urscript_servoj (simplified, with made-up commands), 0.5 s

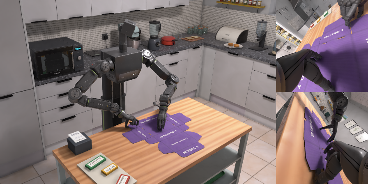R joints 14 65 -57 124 10 -27 26, 401 -172 7, 35 3 -94, 60 76 25, 32, tips 12 9 91, 13 70 92, 5 37 63, -8 34 56, -18 33 50. L joints 51 26 -73 90 50 -51 7, 514 -8 13, 1 0 -100, -59 81 -1, 81, tips 12 11 103, 18 -89 104, 3 -92 105, -10 -90 102, -23 -87 86. Torso joints 792. Base. Camera 1777 -1238 1107, -71 57 -42, 62 78 1
right: servoj([0.2434, 1.1326, -0.9894, 2.1700, 0.1782, -0.4782, 0.4556])
right: rq_move(153)
right: set_thumb([0.012, 0.009, 0.091])
right: set_index([0.013, 0.070, 0.092])
right: set_middle([0.005, 0.037, 0.063])
right: set_ring([-0.008, 0.034, 0.056])
right: set_little([-0.018, 0.033, 0.050])
left: servoj([0.8850, 0.4479, -1.2766, 1.5738, 0.8753, -0.8823, 0.1286])
left: rq_move(0)
left: set_thumb([0.012, 0.011, 0.103])
left: set_index([0.018, -0.089, 0.104])
left: set_middle([0.003, -0.092, 0.105])
left: set_ring([-0.010, -0.090, 0.102])
left: set_little([-0.023, -0.087, 0.086])
set_torso([0.792])
set_base([0.000, 0.000, 0.0000])

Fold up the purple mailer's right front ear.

right: servoj([0.3569, 1.1049, -0.9919, 2.3136, 0.2862, -0.6769, 0.4310])
right: rq_move(157)
right: set_thumb([0.013, 0.009, 0.091])
right: set_index([0.012, 0.070, 0.091])
right: set_middle([0.006, 0.037, 0.063])
right: set_ring([-0.009, 0.034, 0.056])
right: set_little([-0.018, 0.033, 0.051])
left: servoj([0.8917, 0.4291, -1.2895, 1.5380, 0.8977, -0.9032, 0.1124])
left: set_thumb([0.013, 0.010, 0.104])
left: set_index([0.018, -0.089, 0.105])
left: set_middle([0.004, -0.086, 0.107])
left: set_little([-0.023, -0.088, 0.085])
set_base([0.000, 0.000, 0.0002])
